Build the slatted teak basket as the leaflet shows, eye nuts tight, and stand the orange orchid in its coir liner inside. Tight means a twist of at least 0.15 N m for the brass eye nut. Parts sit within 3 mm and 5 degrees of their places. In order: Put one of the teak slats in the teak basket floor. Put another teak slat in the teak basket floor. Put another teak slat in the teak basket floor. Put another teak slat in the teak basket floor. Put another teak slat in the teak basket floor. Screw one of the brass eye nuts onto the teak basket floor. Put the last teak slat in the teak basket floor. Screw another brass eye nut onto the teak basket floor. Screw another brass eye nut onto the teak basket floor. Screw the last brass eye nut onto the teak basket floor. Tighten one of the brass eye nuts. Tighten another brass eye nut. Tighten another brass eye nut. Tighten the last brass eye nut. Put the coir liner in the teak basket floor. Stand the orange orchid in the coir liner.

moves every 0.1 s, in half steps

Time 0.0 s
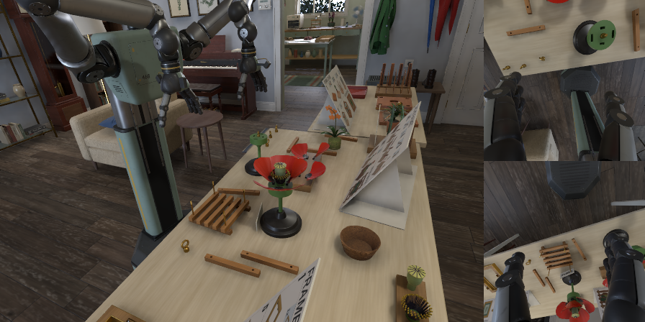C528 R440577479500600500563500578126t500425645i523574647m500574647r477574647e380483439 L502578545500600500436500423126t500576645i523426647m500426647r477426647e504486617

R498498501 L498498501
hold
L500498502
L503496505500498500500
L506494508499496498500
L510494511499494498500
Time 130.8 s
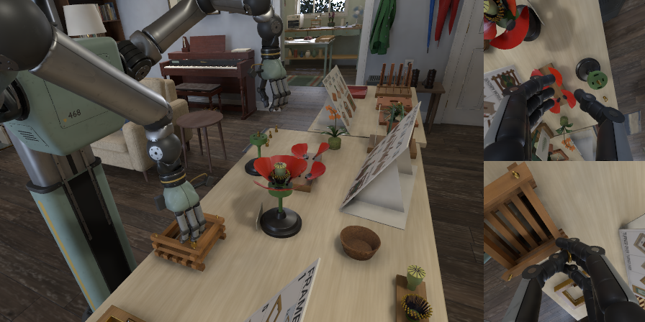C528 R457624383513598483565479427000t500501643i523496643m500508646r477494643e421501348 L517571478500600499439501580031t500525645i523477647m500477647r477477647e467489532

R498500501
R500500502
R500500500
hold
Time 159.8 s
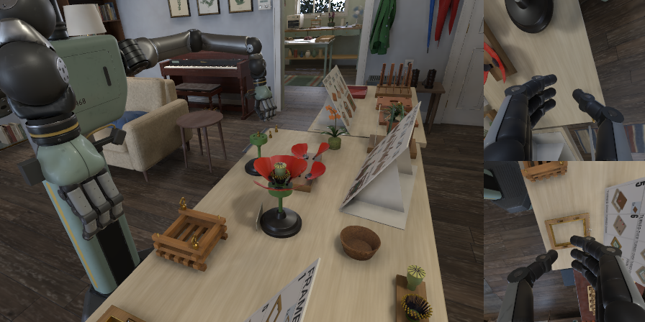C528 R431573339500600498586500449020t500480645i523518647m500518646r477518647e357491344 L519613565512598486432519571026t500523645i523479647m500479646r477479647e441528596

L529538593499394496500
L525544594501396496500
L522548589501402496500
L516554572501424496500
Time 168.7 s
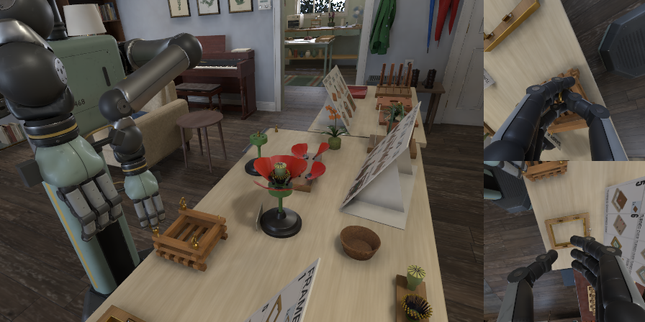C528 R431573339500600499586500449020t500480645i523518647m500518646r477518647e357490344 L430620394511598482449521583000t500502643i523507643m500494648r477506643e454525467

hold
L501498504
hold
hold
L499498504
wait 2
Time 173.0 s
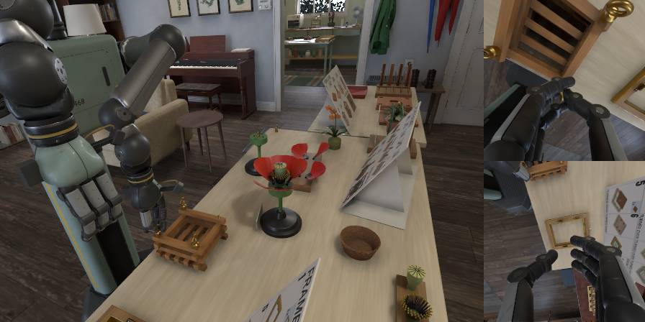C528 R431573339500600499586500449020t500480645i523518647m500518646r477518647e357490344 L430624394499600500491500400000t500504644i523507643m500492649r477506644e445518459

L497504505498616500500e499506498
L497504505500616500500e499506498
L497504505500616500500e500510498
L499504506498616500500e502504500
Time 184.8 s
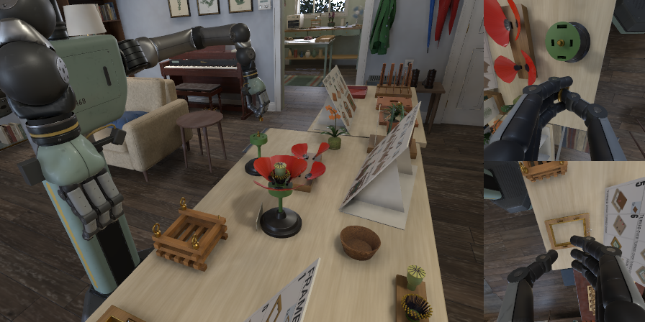C528 R431573339499600498586500449020t500480645i523518647m500518646r477518647e357490344 L509595527519598489414522547000t500500643i523503643m500493647r477500644e447525591

L460468390500506500500t500495497i500499501m500510496r500498501e541436448
L458482391t500499499i500497502m500508497r500496502e543444440
L458492389500504500500t500498499r500497502e547456433
L459504387500506502500e551470426
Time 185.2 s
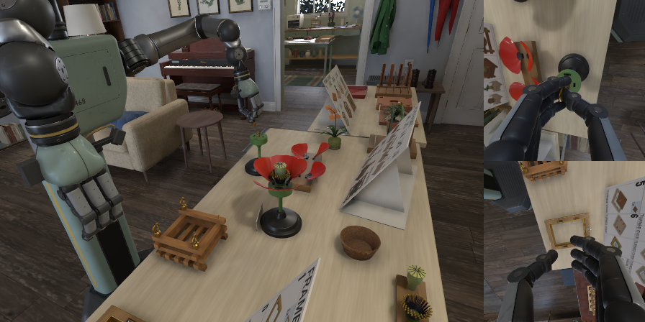C528 R431573339500600498586500449020t500480645i523518647m500518646r477518647e357490344 L501592507519598490416521550000t500501644i523501645m500493647r477497645e456514579

L459510386498506501500e550476417
L461514386498504501500t500496498e548480411
L461516386498504500500t500494497i500500499m500508497r500501499e545486404
L461516386498504500500t500496498m500507497r500500499e541488397
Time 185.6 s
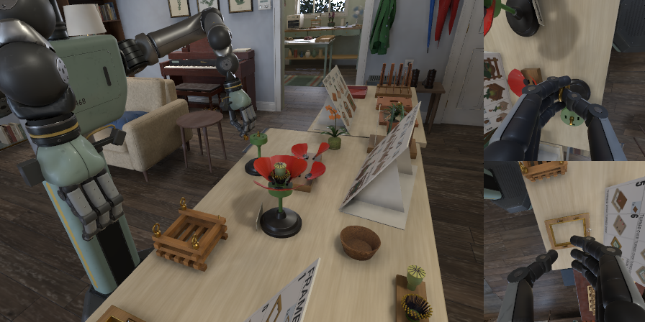C528 R431573339499600498586500449020t500480645i523518647m500518646r477518647e357491344 L492596479517598489418521553000t500501643i523501645m500493647r477497645e466509560

L461516388498506500500t500497499i500499500e534490391
L462518390500506500500t500496498
L462518390500504500500t500497499r500499501
L463518388498504500500
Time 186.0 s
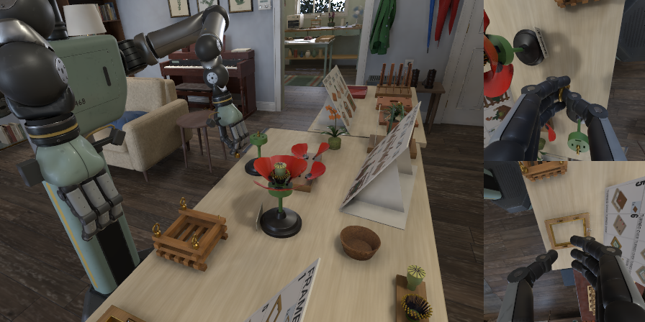C528 R431573339500600498586500449020t500480645i523518647m500518646r477518647e357490344 L485599457517598488419521556000t500502644i523500645m500493647r477497645e473508535

L464520391498504500500t500496498e506508388
L463520388498506500500t500497498e497508382
L462520390t500496498e492516387
L462524390498504500500t500497498e486524388
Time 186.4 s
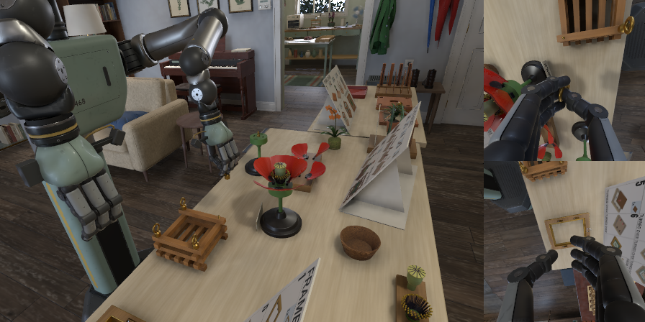C528 R431573339500600499586500449020t500480645i523518647m500518646r477518647e357490344 L477605429516598488421521558000t500502644i523500645m500493647r477496646e472510510

L466532400498506500500t500495498i500501500m500508497r500501499
L468538408t500494497r500502499
L477546433498502500500t500492496i500502499m500509496
L485550459498502500500t500491496i500503499m500510496r500503499
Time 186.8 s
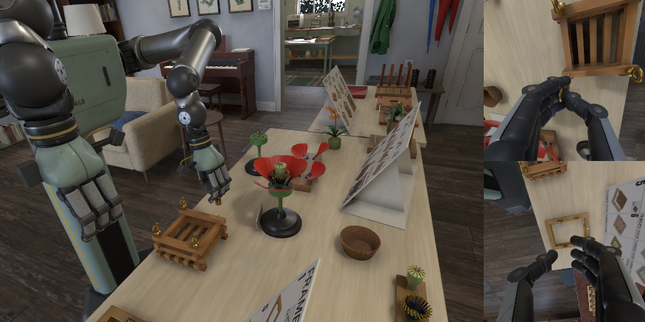C528 R431573338500600499586500449020t500480645i523518647m500518646r477518647e357490344 L471614411516598487423520560000t500501643i523501645m500493647r477498645e468517490

L493542484t500490495m500511496
L498528500i500503499m500512495r500503499
L499512504t500492496i500501500r500501500
L499502504t500497499i500498501m500509497r500498501
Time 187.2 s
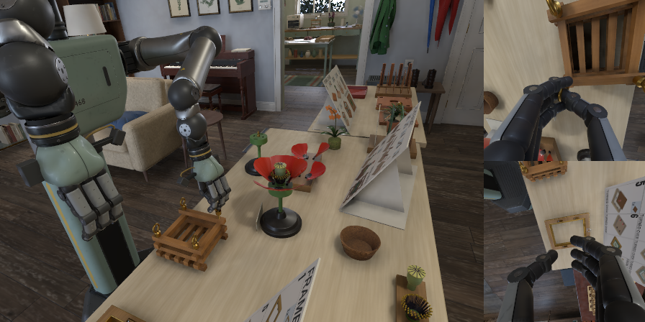C528 R431573339500600499586500449020t500480645i523518647m500518646r477518647e357490344 L471620410516598487423521560000t500500643i523503644m500493647r477500644e467522487

Lt500498499i500497501r500497501
hold
hold
hold
hold
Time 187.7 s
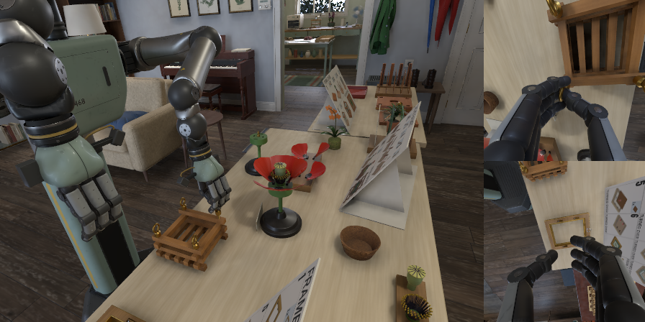C528 R431573339500600499586500449020t500480645i523518647m500518646r477518647e357490344 L471620410516598486423521560000t500502644i523501645m500494648r477497645e467522487

hold
L501498504
L501500506
hold
L499498504
hold
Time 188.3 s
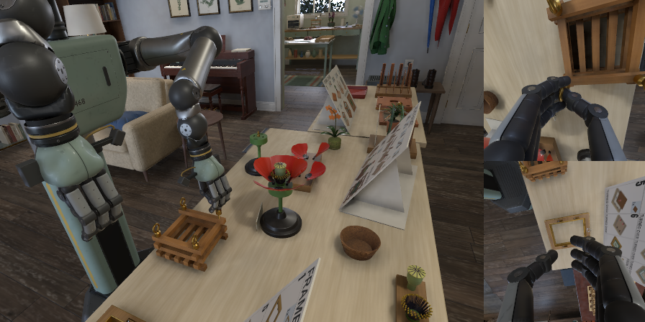C528 R431573339500600499586500449020t500480645i523518647m500518646r477518647e357490344 L471620410516598486423521560000t500502644i523500645m500494648r477497645e468522488

hold
L497504503
L497510505
L497510505
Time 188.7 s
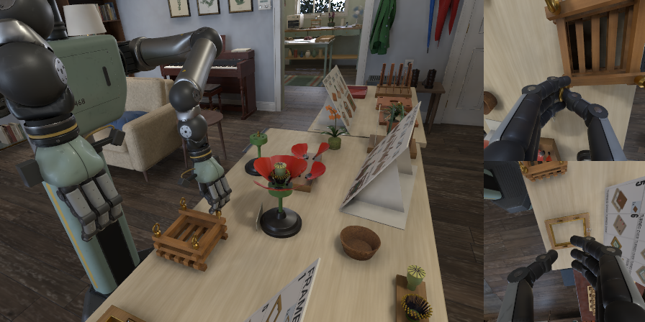C528 R431573339500600499586500449020t500480645i523518647m500518646r477518647e357490344 L471621411516598486423521560000t500502644i523500645m500494648r477497645e468523488

L497508503
L497508503
L499506504
hold
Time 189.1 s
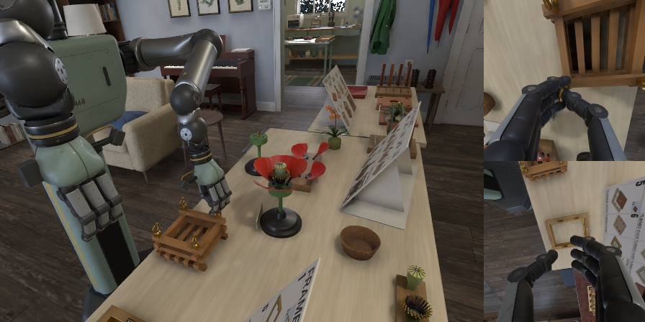C528 R431573339500600499586500449020t500480645i523518647m500518646r477518647e357490344 L471623411516598486423521560000t500502644i523500645m500494648r477497645e468524488

hold
L498504501
L498506501502502500500
L499504504503508503500
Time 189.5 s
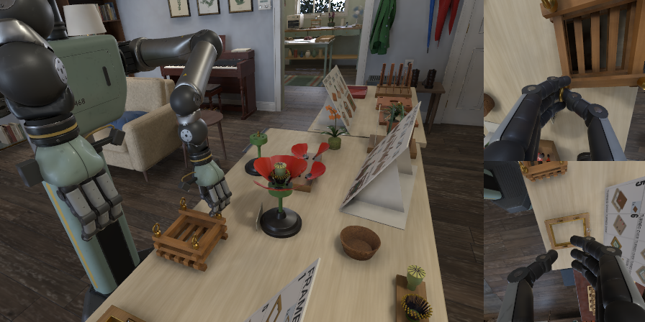C528 R431573339500600499586500449020t500480645i523518647m500518646r477518647e357490344 L471624411515598487424520562000t500502644i523500645m500494647r477497645e468525487

L501502504505518505500t500495498
L503502503510544509500t500494497i500501500m500508496r500501500
L503502503514568510500t500493497m500509496
L503502503516592510500t500491496i500502499r500502499e481478469
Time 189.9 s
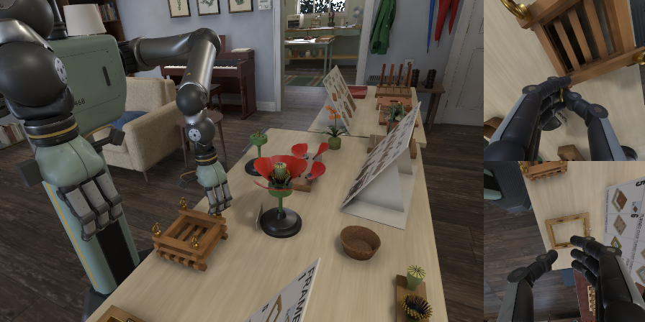C528 R431573339500600499586500449020t500480645i523518647m500518646r477518647e357490344 L471624411506599491451511587000t500502644i523501645m500494647r477498645e467523486

L503500503519608509500t500490495i500502499m500510496r500502499
L504500501516614504500i500502499m500511495r500502499
L504500501510616500500t500489494e468474460
L502500500504616499500m500511496
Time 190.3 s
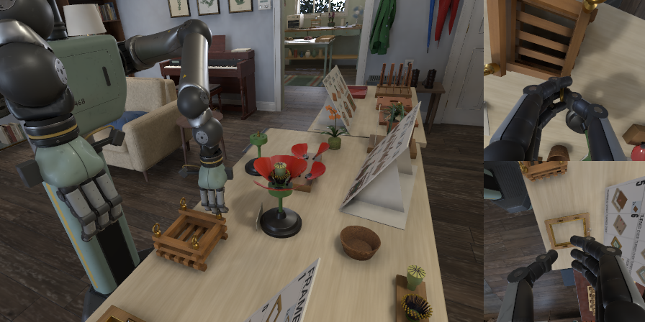C528 R431573339500600499586500449020t500480645i523518647m500518646r477518647e357491344 L472624411500600499533501595000t500503644i523503644m500492648r477499644e461517478

L502502500502614499500
L502502500500614500500e489494485
L500502500500616500500e496506491
L498502500500614500500e497510493
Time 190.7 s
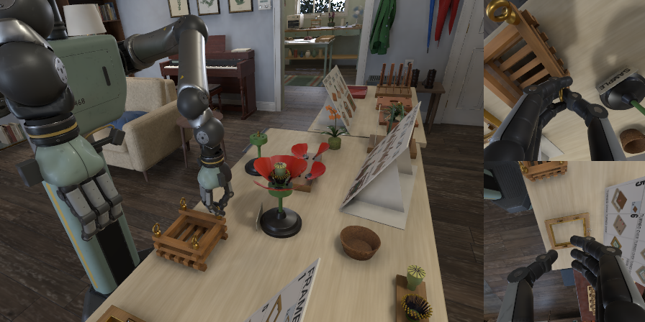C528 R431573339500600499586500449020t500480645i523518647m500518646r477518647e357490344 L472624410500600499588501548000t500503644i523503644m500491648r477500644e459513476

L498502500500616500500e496510491
L496502499500616500500e496508491
L496502501500616500500e496508491
L496502501500614500500e497510493
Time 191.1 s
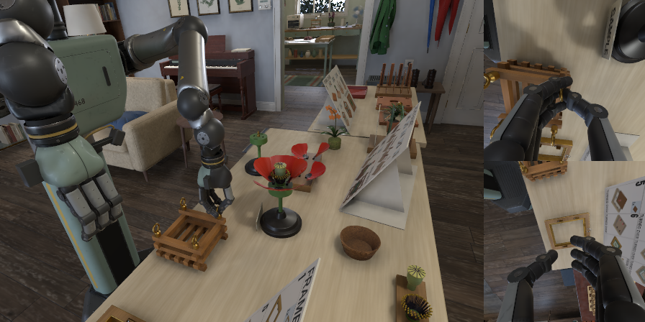C528 R431573339500600499586500449020t500480645i523518647m500518646r477518647e357490344 L472624409499600499590501456000t500503644i523503644m500491648r477500644e459514475

L495502503500616498500e499514494
L495502503500616498500e501514496
L495502505500614500500e499510496
L495502505500616500500e499510496
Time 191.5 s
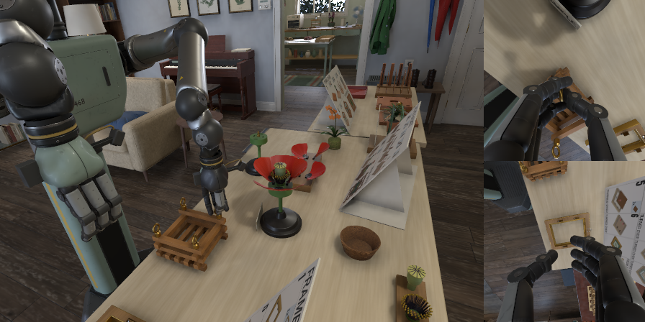C528 R431573339500600499586500449020t500480645i523518647m500518646r477518647e357490344 L472624409500600500526500404000t500503644i523503644m500491648r477500644e459515475

L495502505500616500500e499510496
L495502505500616500500e500508498
L497502505500616500500e497502495
L499502506500614500500e499502498
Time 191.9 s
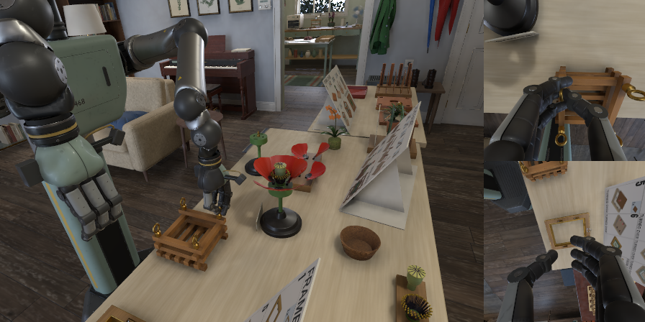C528 R431573339500600499586500449020t500480645i523518647m500518646r477518647e357490344 L471624409500600500444500417000t500503644i523503644m500491648r477500644e459516475

L498502508500614500500e500506498
L498502508500614500500e497496497
L501502506500610500500
L501502506500594502500
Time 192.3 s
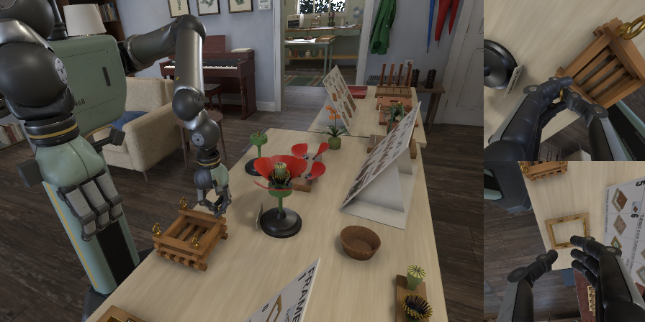C528 R431573339500600499586500449020t500480645i523518647m500518646r477518647e357491344 L471624410500600500401500483000t500503644i523503644m500491648r477500644e458513474

L501502504500576502500
L501502504500544500500
L501502504500516500500
hold
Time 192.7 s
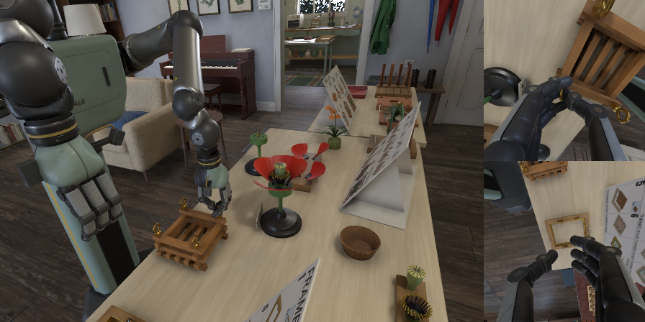C528 R431573339500600499586500449020t500480645i523518647m500518646r477518647e357490344 L471624410500600501401500510000t500503644i523503644m500491648r477500644e456510473

hold
L500502502500482500500
L500502502500468500500t500495496i500495501m500508496r500496501
L500502502498474501500t500508499i500486502m500498498r500488502
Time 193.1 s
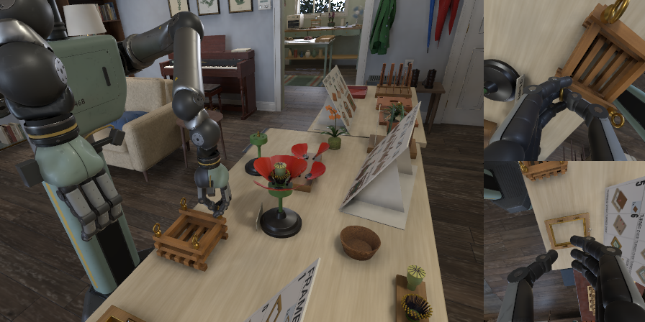C528 R431573339500600499586500449020t500480645i523518647m500518646r477518647e357491344 L471624410500600500400500497000t500503644i523501644m500491648r477498644e456511474

Lt500515500i500484502m500491499r500483502
L499502504500498500500t500516501i500483502m500492499
Lm500492500r500491501
hold
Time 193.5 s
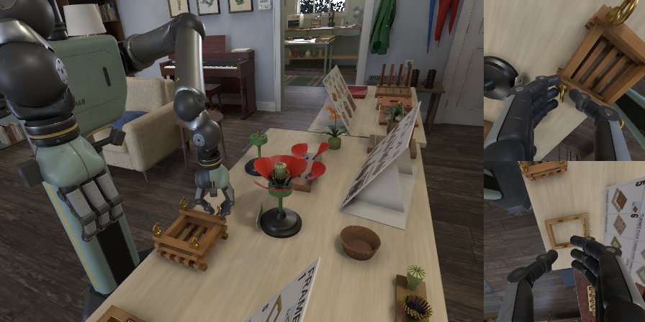C528 R431573339500600499586500449020t500480645i523518647m500518646r477518647e357491344 L471624410500600500400500494017t500518645i523484646m500483647r477483646e457512474

L498496501m500499500
hold
hold
L499484504
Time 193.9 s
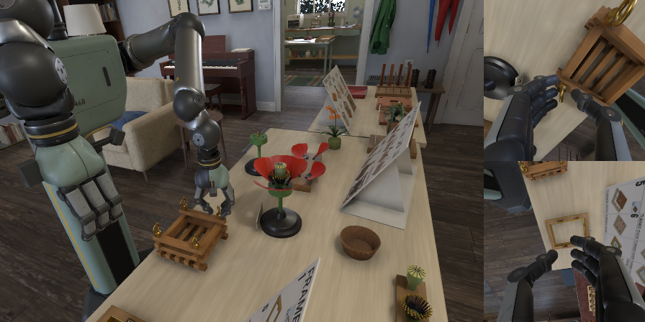C528 R431573339500600499586500449020t500480645i523518647m500518646r477518647e357490344 L471624410500600500400500495020t500520645i523482647m500482647r477482647e457512474

L499464504500496500500
L500438502500480500500
L500424502500458500500
L499442504500428500500
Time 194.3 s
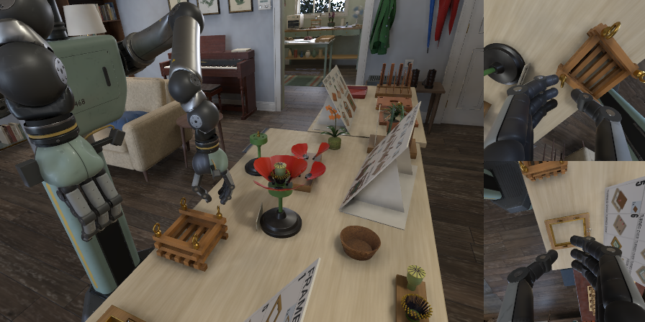C528 R431573339500600499586500449020t500480645i523518647m500518646r477518647e357490344 L471611410500600500404500473020t500520645i523482647m500482647r477482647e457505477

L497470503500406500500
L499488504500396500500
L500494502500394500500
L500498502500392500500
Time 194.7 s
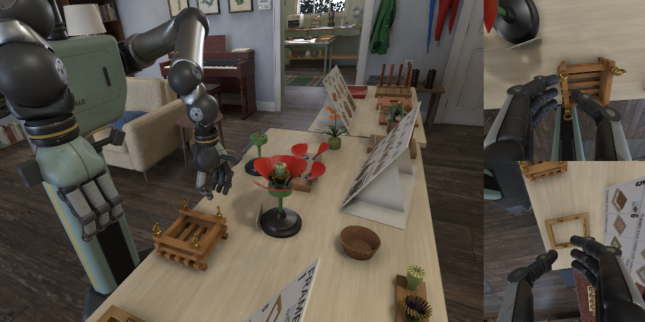C528 R431573339500600499586500449020t500480645i523518647m500518646r477518647e357491344 L471608410500600500451500413020t500520645i523482647m500482647r477482647e460509479

L498498501500392500500
L497498503500394500500
R499498504500498500500 L499498504500394500500e501510496
R500502510500488500500 L499498504500392500500e497500495
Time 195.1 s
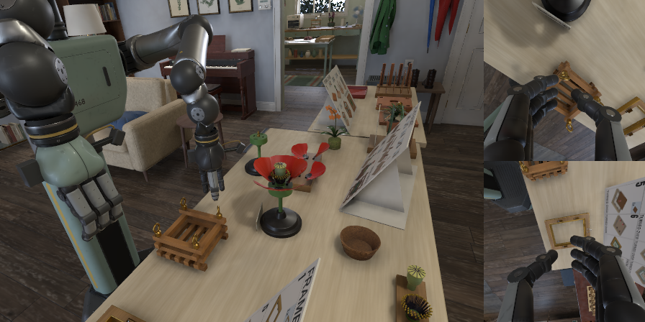C528 R431573339500600499587500450020t500480645i523518647m500518646r477518647e357490344 L471608410499600500528500404020t500520645i523482647m500482647r477482647e462514480

R498508518500474500500 L498498501500392500500e499506496
R497516530498450500500 L499500504500392500500e499504496
R498522543498428500500 L499498504500394500500e497498495
R500528553500410500500 L497496503500392500500e497500495
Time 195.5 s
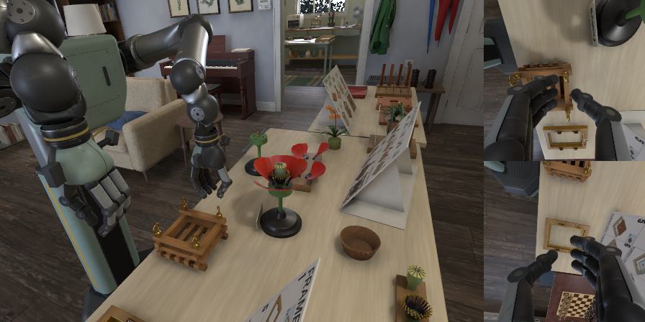C528 R431577346500600498600500491020t500480645i523518647m500518646r477518647e357490344 L471608410499600499589500454020t500520645i523482647m500482647r477482647e462513481

R499530555500404500500 L499498504500394500500e497500495
R499532555500402500500 L499498504500394500500e499504496
R499534557500400500500 L500498502500392500500e499502498
R499534557500398500500e520510501 L500498502500392500500e497502495
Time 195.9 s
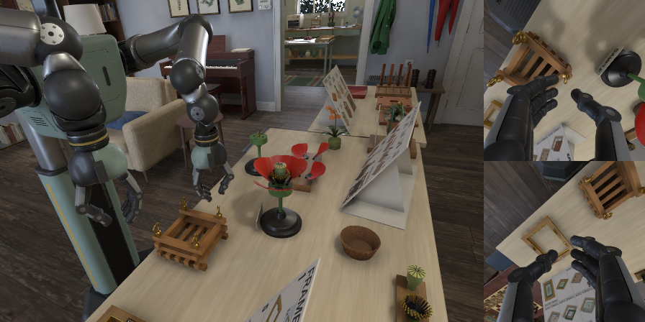C528 R431585358500600498579501561020t500480645i523518647m500518646r477518647e360489345 L471608410500600499595501532020t500520645i523482647m500482647r477482647e462513481

R497532557500398500500e521520497 L497496503500392500500e501506494
R499532555500400498500e523518497 L497496503500394500500e499502496
R499532555500400498500e528522496 L499498504500394500500e495496495
R499532557500400500500 L499498504500394500500e497500495
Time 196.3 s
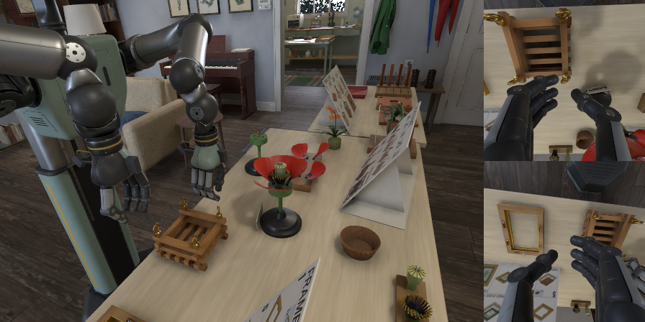C528 R431592369501600499515501599020t500480645i523518647m500518646r477518647e364493344 L471608410500600500543500590020t500520645i523482647m500482647r477482647e462513480

R499534557500398500500e534520502 L500496502500390500500e497502495
R499532555500400500500e536524502 L499496504500392500500e497504495
R499532555500400500500e537516507 L499496504500394500500e497502495
R499534557500400500500e542506514 L499498504500394500500e497502495
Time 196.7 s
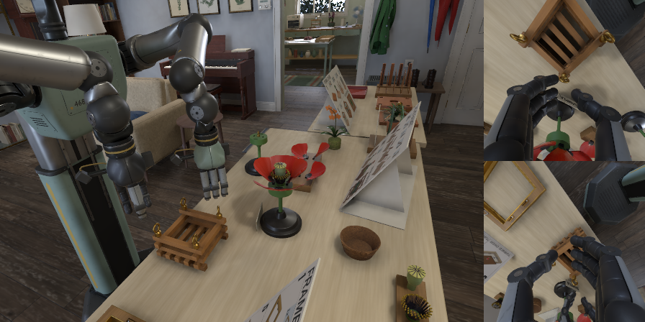C528 R431600381501600500442501582020t500480645i523518647m500518646r477518647e372497345 L471607410500600500465500594020t500520645i523482647m500482647r477482647e462513480

R499536557500400500500e543520508 L500498502500396500500e499506496
R500540553500404498500e543530508 L497504503500396500500
R498548551500410498500 L498512501500400498500
R499556539500432500500 L497528503500418500500
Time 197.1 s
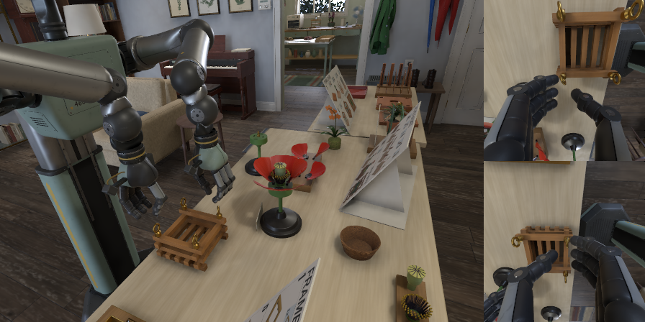C528 R431610392501600500404501527020t500480645i523518647m500518646r477518647e381501348 L471609410500600500411500545020t500520645i523482647m500482647r477482647e462517480

R499556522500460500500 L498540501500440500500e507556496
R499546512500482498500 L499540504500464500500e505556495
R499526504500494498500 L497528503500486500500e504536499
R498512501 L497514503
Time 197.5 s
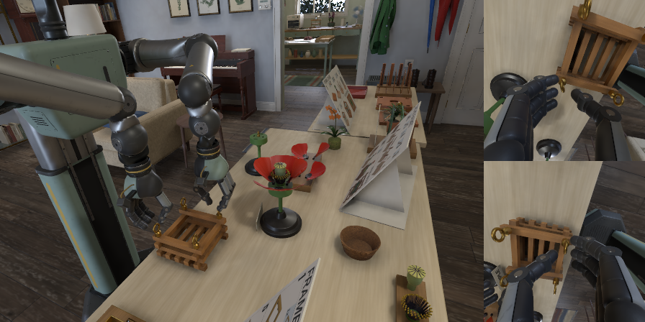C528 R431619394501600500401501514020t500480645i523518647m500518646r477518647e387506349 L471617410499600500403499523020t500520645i523482647m500482647r477482647e464526480

R497502503
hold
hold
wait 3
R501496504
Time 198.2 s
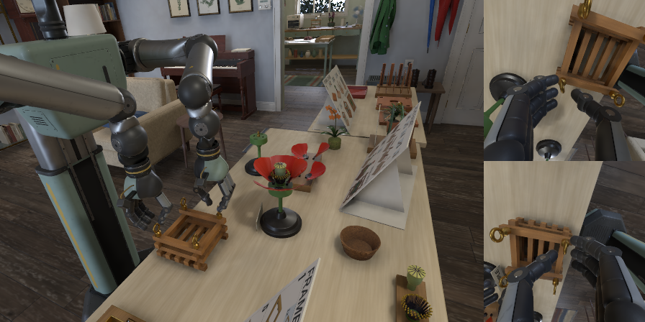C528 R431619394501600500401501514020t500480645i523518647m500518646r477518647e387506349 L471617410499600500403499523020t500520645i523482647m500482647r477482647e464527480

hold
hold
hold
L501512502
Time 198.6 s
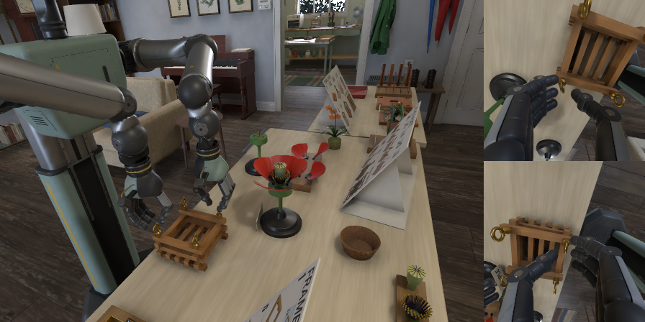C528 R432619394501600500401501514020t500480645i523518647m500518646r477518647e387506349 L471617410500600500403499523020t500520645i523482647m500482647r477482647e464527480

L503524503498500500500t500498500i500502500m500502500r500502500
L501530504t500495500i500505500m500505500r500505500
R499498504 L499528504m500505500
L499516504t500495500i500505500m500505500r500505500
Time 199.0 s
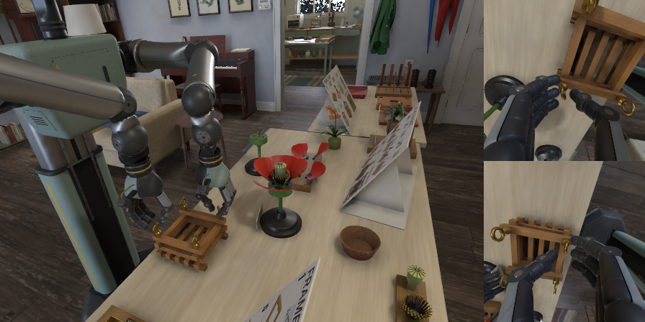C528 R432619394501600500401501514020t500480645i523518647m500518646r477518647e387506349 L471623410500600500403500523015t500518645i523485647m500485647r477485647e464530480

L498506501t500495500i500505500m500505500r500505500
Lt500495500i500505500m500505500r500505500
L497498503500502500500t500495500i500505500m500505500r500505500
L497498503500512500500t500495500i500505500m500500499r500505500
